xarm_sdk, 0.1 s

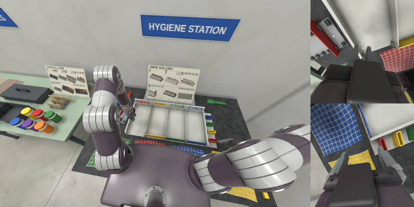R 229 -396 134, 9 42 -90, 98 -21 0, 92. L 368 262 111, -1 -1 -100, -57 -82 1, 25. Base. Camera 14 10 873, 57 9 -82, 16 -99 0
right.set_servo_cartesian([229.1, -396.4, 134.1, -179.9, -25.4, 78.0])
right.set_gripper_position(828)
left.set_servo_cartesian([367.9, 261.6, 111.4, 179.5, 0.2, -35.1])
left.set_gripper_position(223)
base.move(0.0, 0.0, 0.0)

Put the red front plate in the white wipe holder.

right.set_servo_cartesian([229.1, -396.2, 134.1, -179.9, -25.3, 78.0])
left.set_servo_cartesian([382.8, 296.6, 108.8, 179.6, 0.4, -26.3])
base.move(0.0, 0.1, 0.0)
